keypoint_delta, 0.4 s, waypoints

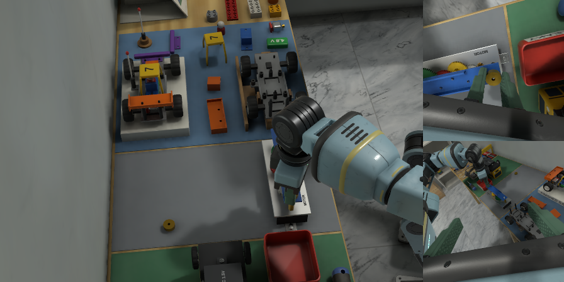R 239 731 1185, -34 48 -81, -90 10 43, 110. L 111 1016 738, 0 100 0, -38 0 -93, 24. Base. Camera 1887, -4 75 65, 100 5 0

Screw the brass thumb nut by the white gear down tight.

R500500500 L499499500515500485484500513
